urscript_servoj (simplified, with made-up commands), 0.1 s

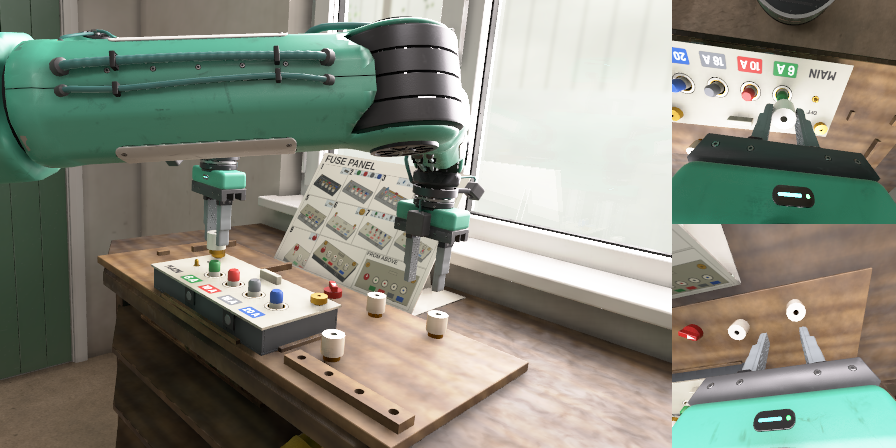R joints 101 40 -111 73 -78 79 -149, 712 -322 893, 0 1 -100, 0 -100 -1, 45. L joints 105 17 -107 103 -78 75 79, 520 -5 914, -1 0 -100, 6 100 0, 32. Torso joints 557. Base. Camera 40 -778 1145, 69 69 -21, 71 -70 8
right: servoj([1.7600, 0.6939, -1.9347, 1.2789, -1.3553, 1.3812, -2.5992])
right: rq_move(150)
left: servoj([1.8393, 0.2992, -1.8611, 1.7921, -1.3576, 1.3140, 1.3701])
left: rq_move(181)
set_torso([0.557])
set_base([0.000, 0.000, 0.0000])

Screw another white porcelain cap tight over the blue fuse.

right: servoj([1.7209, 0.6844, -1.9345, 1.1948, -1.3635, 1.3626, -2.6686])
left: servoj([1.8327, 0.2866, -1.8668, 1.7907, -1.3726, 1.3057, 1.4270])
left: rq_move(255)
set_torso([0.558])
set_base([0.000, 0.000, -0.0004])
